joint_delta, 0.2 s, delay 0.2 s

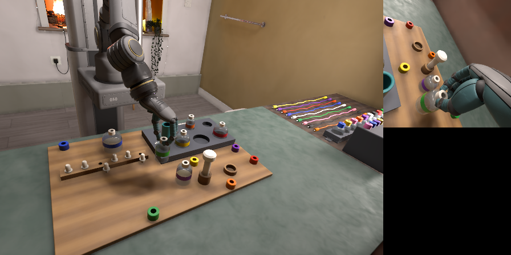R joints 7 27 -9 105 59 31 -86, 542 -46 868, 0 0 -100, 91 42 0, 11, tips 13 28 104, 18 53 105, 3 50 105. Torso joints 497. Base. Camera 919 -292 1177, -64 57 -51, 60 79 13

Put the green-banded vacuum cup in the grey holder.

R406410536555425516553489t502517493i499488496m501495497 B500500500
